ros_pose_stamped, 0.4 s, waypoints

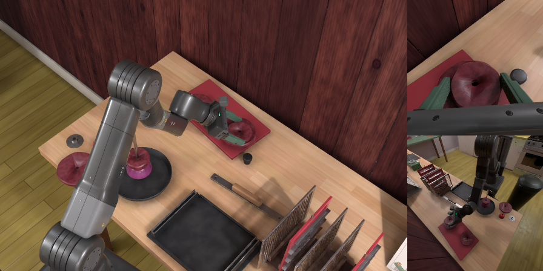R 715 -84 59, 47 -60 -64, -79 -61 -1, 82. Base. Camera -244 -587 1420, 51 34 -79, 56 -83 0
pose: {position: {x: 0.7148, y: -0.0844, z: 0.0592}, orientation: {x: 0.814, y: -0.400, z: 0.380, w: 0.182}}
gripper: {position: 0.0823}
base: {forward: 0.0000, left: 0.0000, turn_left: 0.000}

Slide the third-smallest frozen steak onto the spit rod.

pose: {position: {x: 0.7147, y: -0.0842, z: 0.0585}, orientation: {x: 0.814, y: -0.399, z: 0.381, w: 0.184}}
gripper: {position: 0.0708}
